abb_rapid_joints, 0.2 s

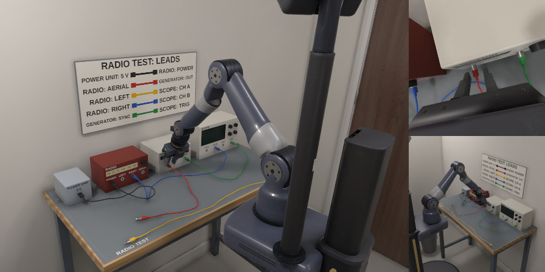R joints 7 54 82 -2 19 3, 645 -74 62, 43 -6 -90, -14 -99 0, 31. Torso joints 577. Base. Camera -333 875 744, 59 -72 -37, -76 -65 4
MoveAbsJ [7.0,53.5,81.7,-2.0,18.7,3.0], vmax, fine, tool0;
g_MoveTo 30.6;
Set_torso [577.0];
Set_base [0.0,0.0,0.0];

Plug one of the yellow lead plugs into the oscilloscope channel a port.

MoveAbsJ [8.7,48.6,87.7,-7.5,17.9,11.6], vmax, fine, tool0;
Set_base [0.2,0.0,0.0];
